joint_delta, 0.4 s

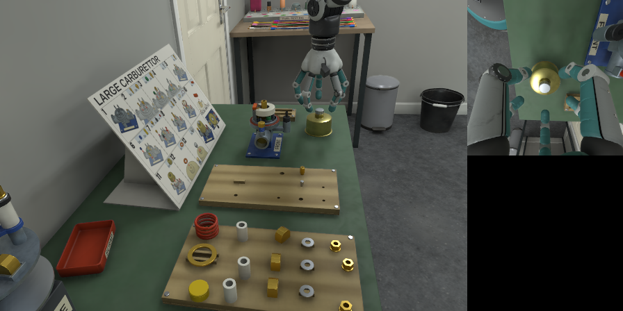R joints 32 38 94 0 48 1, 547 -308 94, 0 0 -100, 83 -56 0, 82, tips 0 -49 147, 46 -15 146, 29 39 147, -29 40 147, -46 -15 147. Torso joints 704. Base. Camera 298 614 492, 44 -74 -51, -88 -47 -7

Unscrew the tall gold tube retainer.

R500498498500504520498t500502500i499500500m499499500r501498500l501500500 B500500500
